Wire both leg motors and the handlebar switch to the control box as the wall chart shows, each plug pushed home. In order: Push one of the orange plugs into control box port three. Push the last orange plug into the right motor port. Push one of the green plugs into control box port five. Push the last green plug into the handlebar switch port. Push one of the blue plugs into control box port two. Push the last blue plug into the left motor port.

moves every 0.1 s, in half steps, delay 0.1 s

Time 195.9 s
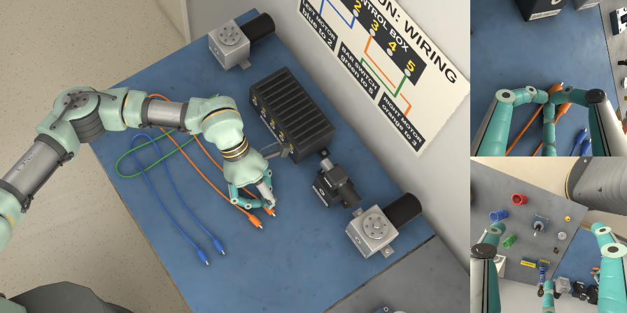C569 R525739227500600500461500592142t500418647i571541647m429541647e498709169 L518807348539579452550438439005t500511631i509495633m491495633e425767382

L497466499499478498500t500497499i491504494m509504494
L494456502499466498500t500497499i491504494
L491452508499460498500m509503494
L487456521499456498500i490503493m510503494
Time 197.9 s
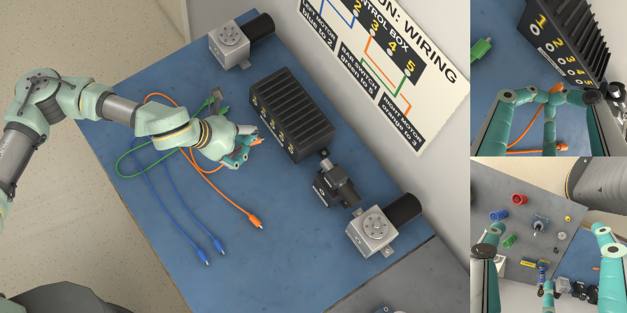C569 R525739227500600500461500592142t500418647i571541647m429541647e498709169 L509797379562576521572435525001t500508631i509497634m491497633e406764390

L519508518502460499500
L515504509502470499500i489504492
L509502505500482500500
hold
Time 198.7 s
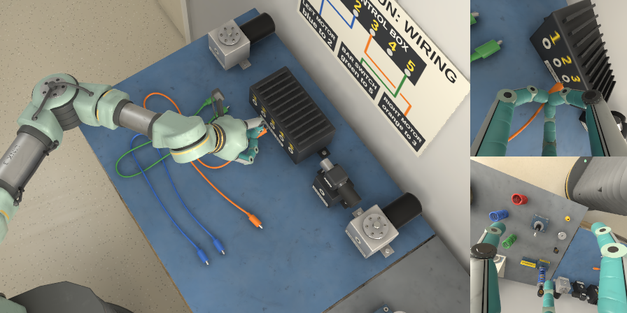C569 R525739227500600500461500592142t500418647i571541647m429541647e498709169 L513799383555576535564435541001t500507631i509497634m491497634e415764387

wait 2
L501498502499498498500
L505498502
L508498503e512492497
L508498503500498500500e510490498
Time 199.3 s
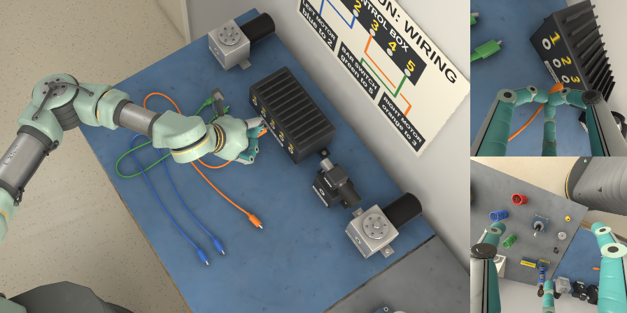C569 R525739227500600500461500592142t500418647i571541647m429541647e498709169 L513799384555575535563434541001t500507631i509497634m491497634e415764387

L509496505e512490497
L509496507e513498494
L512496508e513500494
L512496508
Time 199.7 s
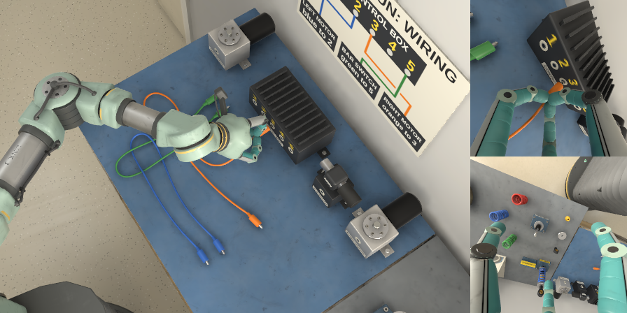C569 R525739227500600500461500592142t500418647i571541647m429541647e498709169 L515799385555576536563434542001t500507631i509497634m491497634e416762387

L514496512i488505492m512505492
L516494513t500495497i487506490m513506490
L519494514i486507489m514507489
L520494516t500495497i485508489
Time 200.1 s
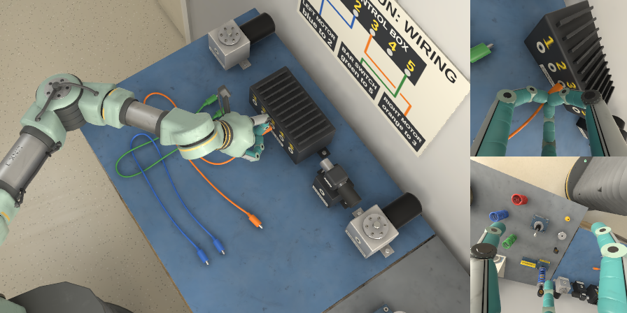C569 R525739227500600500461500592142t500418647i571541647m429541647e498709169 L516799386554576536563435542001t500506630i509496634m492496634e417762386

L517494514
L510494509
L502494504
L496496500
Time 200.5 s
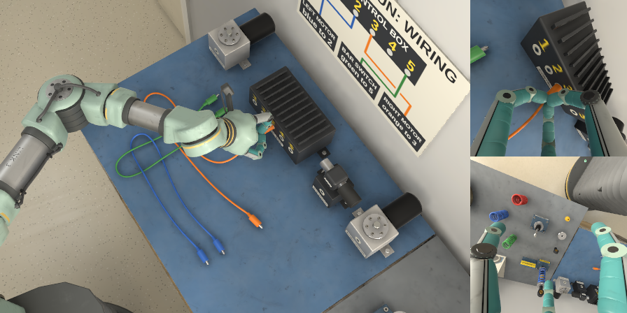C569 R524739227500600500461500592142t500418647i571541647m429541647e498709169 L517799387554576535563435542001t500505630i508495634m491495634e419762385

L489498496
L487498495i485509488
L489498494t500495496
Lt500496498i488505491m512505492
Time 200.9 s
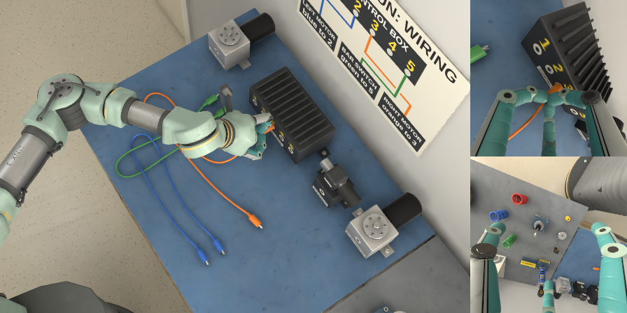C569 R525739227500600500461500592142t500418647i571541647m429541647e498709169 L517799386555575536563434542001t500507631i508496634m491496634e418762386

Lt500495497i487506490m513505490
Lt500494496i486506489m514506489
Lt500493495i485507488m515506488
hold
Lt500494496i487506489m513505489
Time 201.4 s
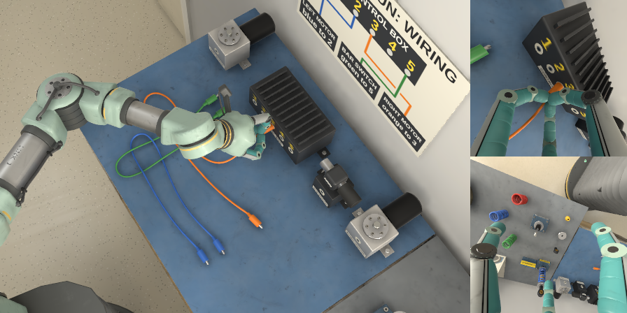C569 R525739227500600500461500592142t500418647i571541647m429541647e498709169 L516799386555575536563434542001t500507631i508497634m491498634e417762386

L491496495t500501499i494501494m506501494
Lt500507501i503496497m497496497
L491496495t500509501i506494498m494494498
L494492496t500508502i508494500m493493500
L495486498500502500500i505496501
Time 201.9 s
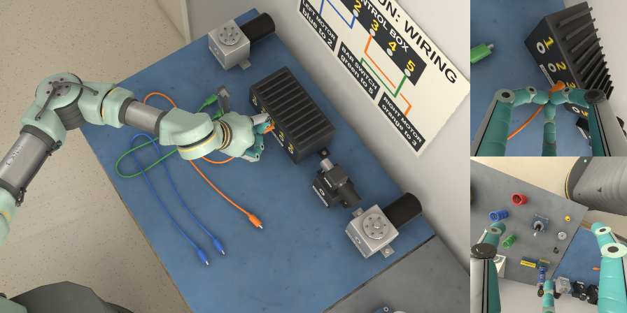C569 R525739227500600500461500592142t500418647i571541647m429541647e498709169 L516799386555576536563434542007t500513632i510495631m490495631e417762386

L491476495500510500500m498498501
L484460487500522500500
L476454475500534500500
L471454462500542500500
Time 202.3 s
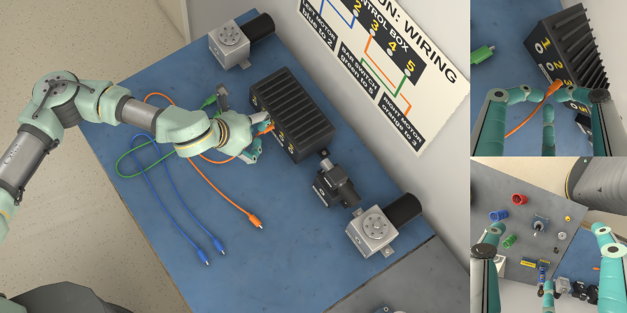C569 R525739227500600500461500592142t500418647i571541647m429541647e498709169 L515796385556576533565435539019t500517633i515491633m485491633e415761387

L470464450499548503500i500501500
L473474442499550503500
R499498498 L475482437499550503500
L476488434499550503500
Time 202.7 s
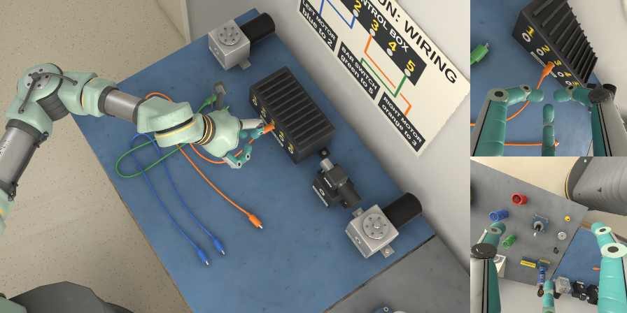C569 R525739227500600500461500592142t500418647i571541647m429541647e498709169 L510790377562576518573435521018t500517633i515492633m485491633e408758390

L476494434499550503500
L478496433499550503500
L478496433498550501500
L481498434501550502500
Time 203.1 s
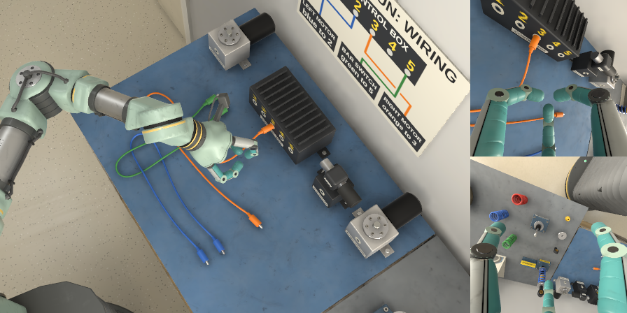C569 R525739227500600500461500592142t500418647i571541647m429541647e498709169 L507789366564577500577436499018t500517633i515492632m485491633e405758391

L481502434501550502500
L485510435501550502500
L489520439499550503500
L497532447499548503500
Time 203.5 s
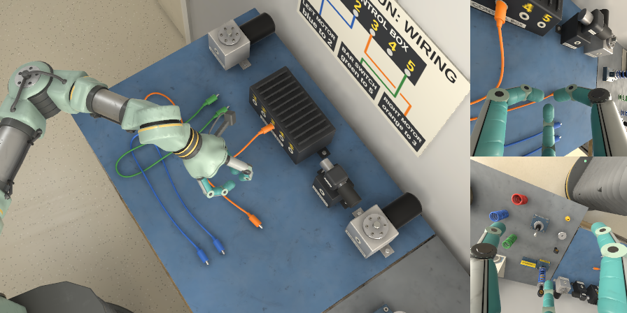C569 R525739227500600500461500592142t500418647i571541647m429541647e498709169 L504789354560578482574437477018t500517633i515492632m485491633e405759391

L502538460501548502500
L508538473500544500500
L507528486500536500500
L506518493500526500500
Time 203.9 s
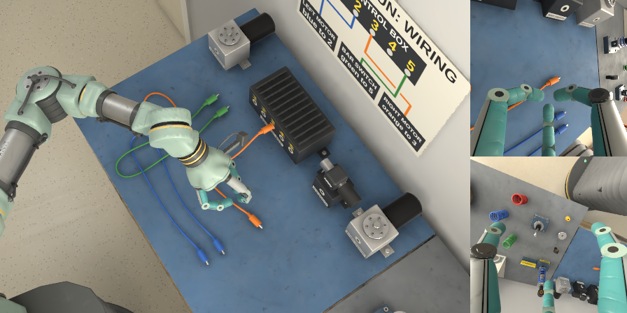C569 R525739227500600500461500592142t500418647i571541647m429541647e498709169 L504795346552579466566438457018t500517633i515492632m485491633e408762389

hold
hold
L498498501500502500500
hold
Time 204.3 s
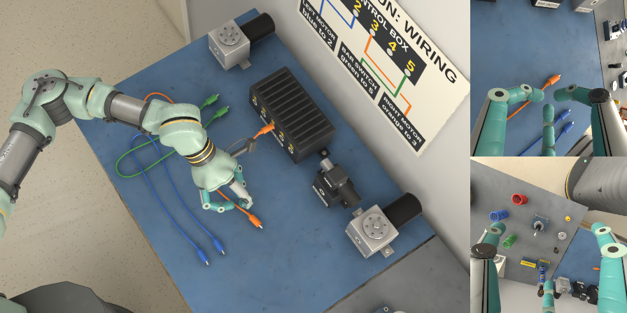C569 R525739227500600500461500592142t500418647i571541647m429541647e498709169 L505798345548579461561438450018t500517633i515492632m485491633e410763389

hold
hold
L504504494
L512510488
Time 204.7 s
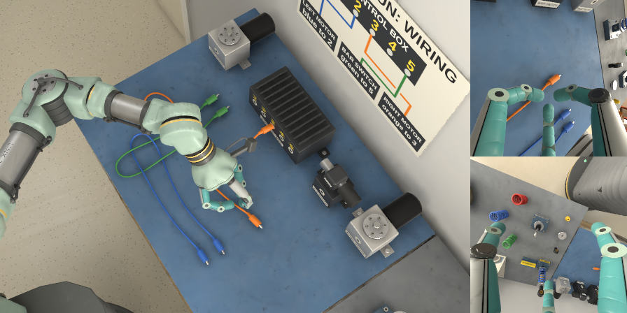C569 R525739227500600500461500592142t500418647i571541647m429541647e498709169 L505798346547579460560438449018t500517633i515492632m485491633e410763389

L523520482
L530528478500502500500
L528536479
L521538482
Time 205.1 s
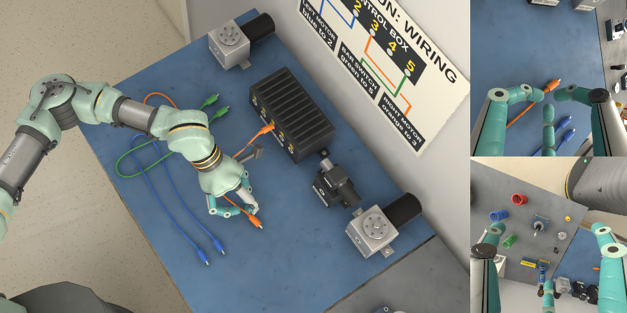C569 R525739227500600500461500592142t500418647i571541647m429541647e498709169 L509802343547579460560438449018t500517633i515492632m485491633e413765387

L511530489
L504518494t500496500i496502500m504503500
L501508497t500495500
Lt500495500i496502500m505503500
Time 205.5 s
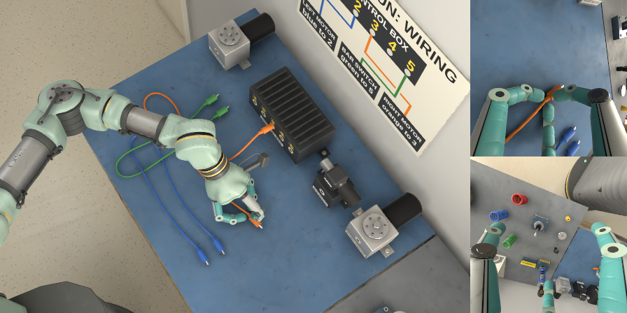C569 R525739227500600500461500592142t500418647i571541647m429541647e498709169 L511807341547579460560438449015t500515633i513493633m486492633e416768386

L499504498t500495500i496502500m505502500
Lt500501500i496502500m505502500
L498506501t500501500i496502500m501500499
Li495502500
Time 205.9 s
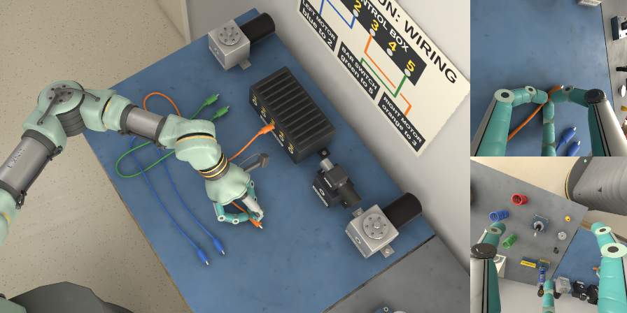C569 R525739227500600500461500592142t500418647i571541647m429541647e498709169 L511807341547579460560438449007t500513633i509495633m490494634e416768385

Lt500497499i497501498m504502498
Lt500495498i496502496m506503496
L497504499
hold
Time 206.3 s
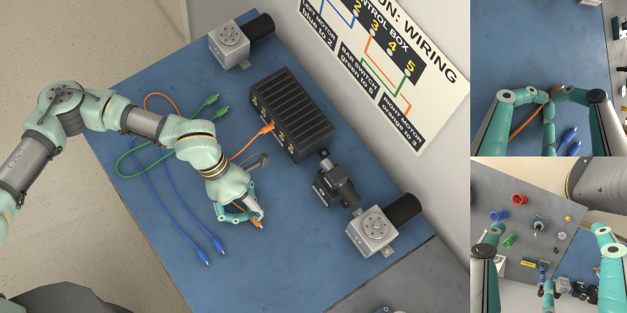C569 R525739227500600500461500592142t500418647i571541647m429541647e498709169 L511807341547578460560438449007t500513632i508495633m490494633e416768385

Lm507503496
Lt500495498i495503495m507504495
L497500499t500495498i494503495m508504495
L499492498i493504494m508505494
L499478498500494500500
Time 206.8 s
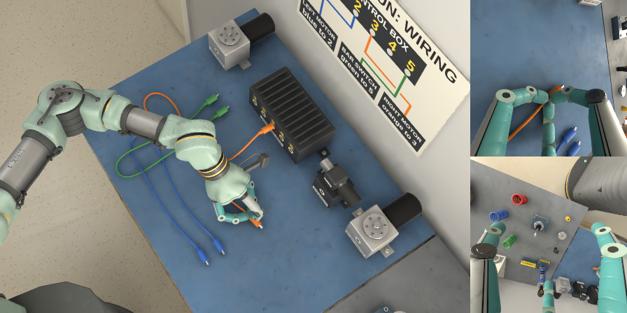C569 R525739227500600500461500592142t500418647i571541647m429541647e498709169 L511807341547578460560438449005t500511631i509495633m490494633e416768385

L498462496499484498500t500495498i491505493m510506493
L507450491499472498500
L520448481499462498500
L537456469499456498500
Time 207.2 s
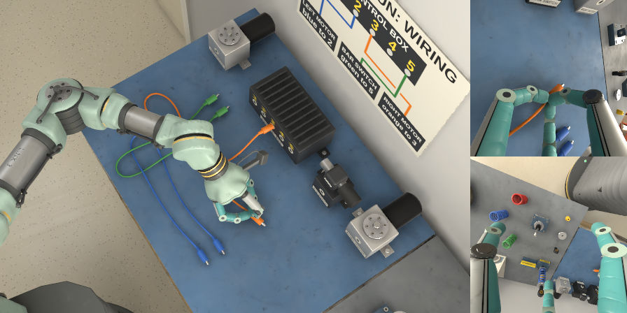C569 R525739227500600500461500592142t500418647i571541647m429541647e498709169 L511803341550578463563438454002t500508629i509497632m491497632e416766386

L548466460501454497500
L555478455501454497500
L558486453499454498500
L558490453499452498500
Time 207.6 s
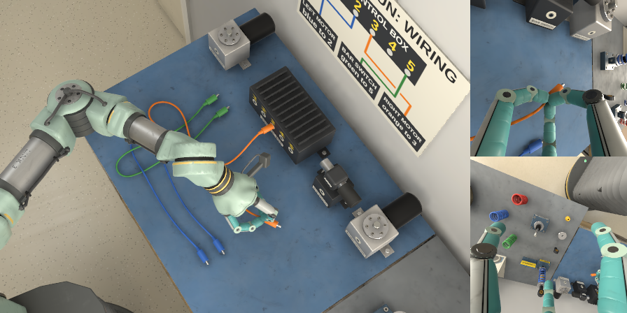C569 R525739227500600500461500592142t500418647i571541647m429541647e498709169 L519797335558578477572437471002t500508629i509497633m491497632e424764383

L558494453499452498500
L560496453501452497500
L561498454501452497500t500497499i490504493m511504493
L560498453501452497500i491503494m509504494e584478427
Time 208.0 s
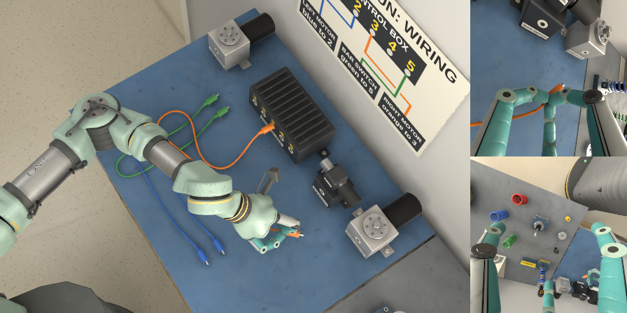C569 R525739227500600500461500592142t500418647i571541647m429541647e498709169 L529796328563577493577436492002t500508629i509497633m491497632e437763374

L561498454501452497500e583456423
L563498458501454497500i490503493m510504493e580442418
L564500462501454497500i490504493e580438407
L565502468501452497500e574450403
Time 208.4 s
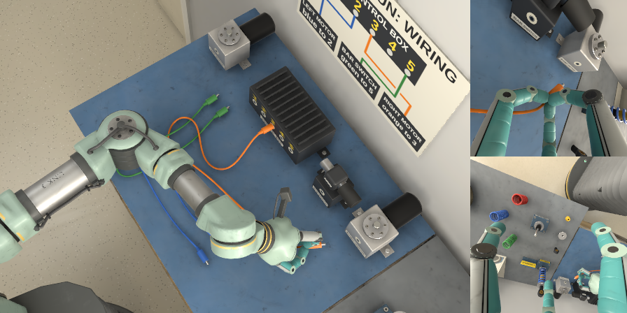C569 R525739227500600500461500592142t500418647i571541647m429541647e498709169 L540797321563577511576436513001t500507630i509497633m491497633e451757362

L564504477501452497500t500496498i489504492m511505492e566460396
L556508489501454497500i488505491m512505491e559474399
L546508500501458497500t500495497i487505490m513506490e545478411
L531506506501466497500e533484429
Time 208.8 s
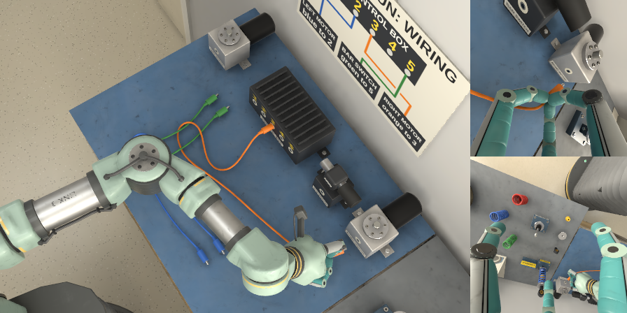C569 R525739227500600500461500592142t500418647i571541647m429541647e498709169 L551798317559576528569435532001t500507630i509497633m491497633e462749346

L517504508501476497500e519486453
L507500506500486500500t500497499i490504493m510504493e513494468
Le504498485
hold
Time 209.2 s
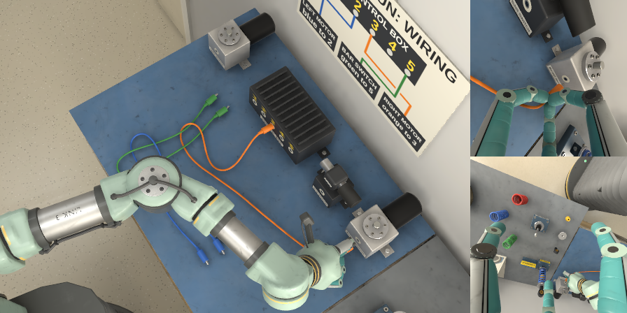C569 R525739227500600500461500592142t500418647i571541647m429541647e498709169 L556799319554575538562434543001t500507630i509497633m491497633e466746337

L498498501
hold
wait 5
L495496504
hold
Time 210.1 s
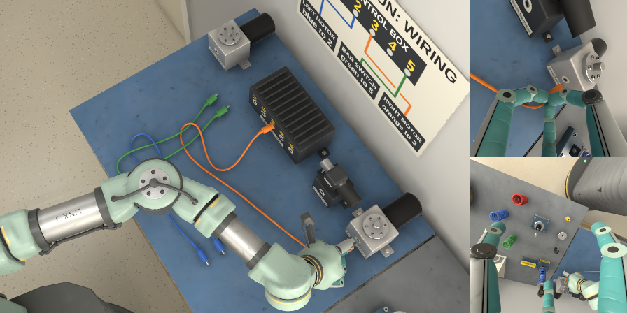C569 R525739227500600500461500592142t500418647i571541647m429541647e498709169 L556799319553576538562435544001t500507630i509497633m491496633e467746336

hold
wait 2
L497498503499500498500
L499498507e503498497
L501498508e502492495
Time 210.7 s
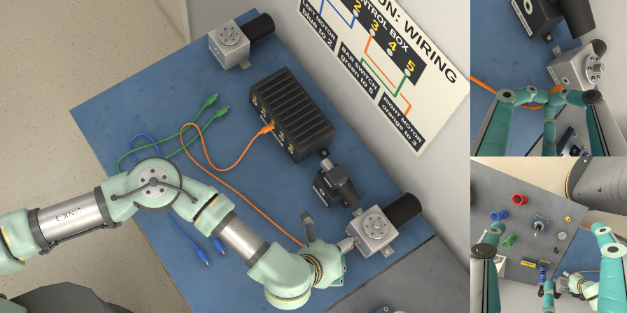C569 R525739227500600500461500592142t500418647i571541647m429541647e498709169 L556799319553576538562435544001t500507630i509497633m491496633e466745337

L504496509e501490493
L508496508e504500489
L508496509e506506489
L510496509e505504487
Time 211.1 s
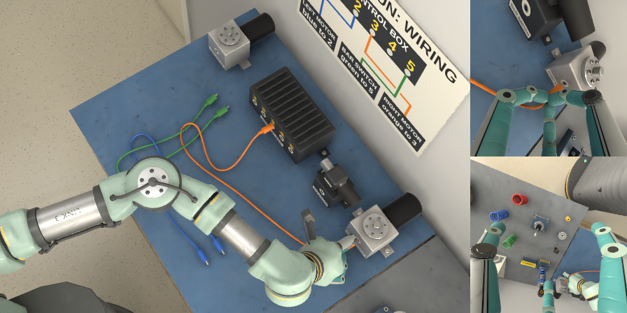C569 R525739227500600500461500592142t500418647i571541647m429541647e498709169 L557799320554575538561434544001t500507630i509497633m491496633e466744336

L511494511e507506486
L514492513t500497498i489505492m511505492
L515492515t500496498i487506491m512506491
L518494516i486507490m513507490
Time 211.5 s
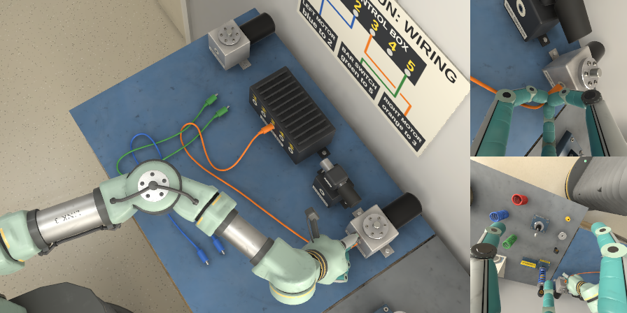C569 R525739227500600500461500592142t500418647i571541647m429541647e498709169 L558799321553576538562435544001t500506630i509496633m491495633e467744335

L519494520t500496498
hold
L510494513i486508489
L502494510t500496498m514509490
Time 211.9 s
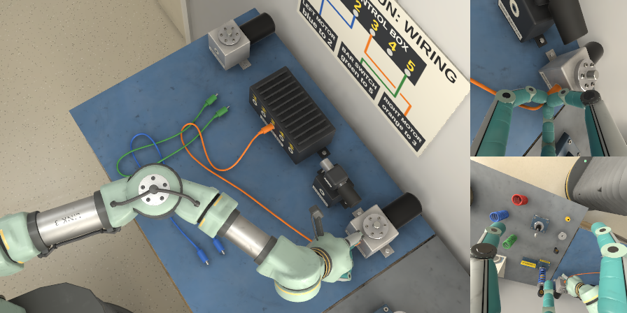C569 R525739226500600500461500592142t500418647i571541647m429541647e498709169 L560799322553576537562435544001t500505629i509495634m491494633e467745334

L493496505
L490496502
L487498499
hold
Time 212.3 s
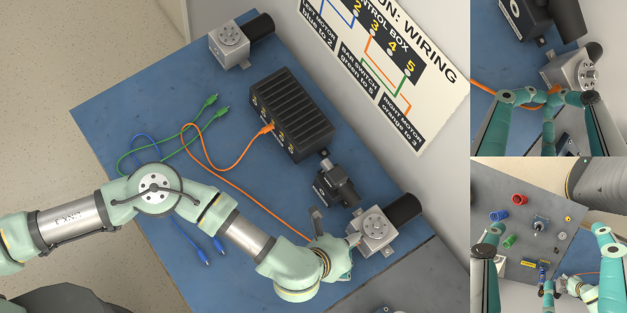C569 R525739227500600500461500592142t500418647i571541647m429541647e498709169 L560799322554576538562435544001t500505630i509495634m492495634e467744335

L489496500
Li486506490
Lt500494496i485507488m515507488
hold
